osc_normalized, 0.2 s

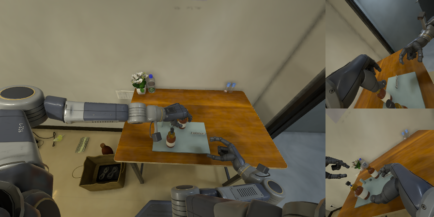R 387 -216 128, 34 90 -26, 93 -36 0, 70, tips 15 4 125, 24 89 125, 6 89 125, -10 41 66, -21 39 60. L 459 -86 218, 19 -44 -88, -30 83 -48, 17, tips 15 -24 124, 15 -69 126, 6 -43 74, -10 -40 66, -21 -39 60. Base. Camera 112 3 690, 67 2 -74, 3 -100 0

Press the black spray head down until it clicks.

[0.000, 0.000, 0.000, 0.000, 0.000, 0.000, -0.46, 0.000, 0.000, 0.000, 0.000, 0.000, 0.000, 0.000, 0.000, 0.000, 0.000, 0.000, 0.000, 0.000, 0.000, 0.000, 0.000, 0.000, 0.000, 0.000, 0.000, 0.000, 0.68, 0.093, -0.039, 0.000, 0.001, -0.046, 0.000, 0.001, 0.001, 0.036, 0.000, 0.000, 0.000, 0.000, 0.000, 0.000, 0.000, 0.000, 0.000]
